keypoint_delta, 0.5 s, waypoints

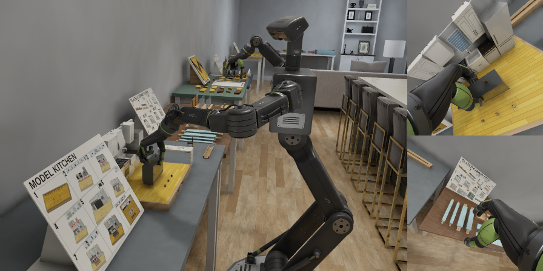R 179 280 2185, -1 100 1, -94 -1 33, 67, tips 15 5 125, 24 88 126, 6 88 125, -10 40 66, -22 39 59. L -179 521 1421, 1 100 -1, 98 -1 -18, 37, tips 15 -18 124, 23 -69 125, 6 -69 125, -10 -43 56, -22 -41 51. Base. Camera 598, 1 28 96, 100 -4 0

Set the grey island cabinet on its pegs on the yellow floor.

R501500501502501498494500500t500500500r500500500l500500500 L500510499486500505514500499t502479495i499510497m500511496r500500500l500500500 B500500500
